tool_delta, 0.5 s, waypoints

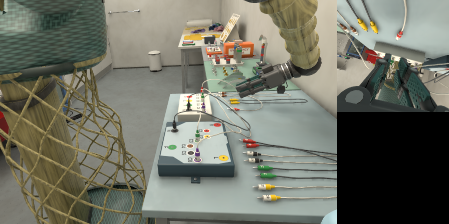R 270 328 844, -85 46 26, -29 1 -96, 19. Base. Camera 424, -3 43 90, 100 7 0

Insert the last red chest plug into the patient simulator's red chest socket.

R536502520501487502500 B500500500
